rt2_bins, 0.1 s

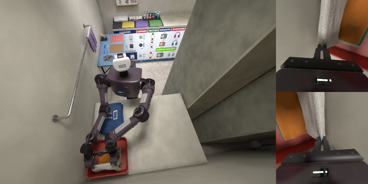R 763 -135 198, 56 17 -81, 78 22 59, 8. L 712 40 199, 57 16 -81, -78 -22 -59, 8. Base. Camera 608 225 1212, -51 -10 -85, -16 99 -2

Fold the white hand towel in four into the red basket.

0 132 129 125 128 127 128 245 131 129 125 128 127 128 242 128 128 128
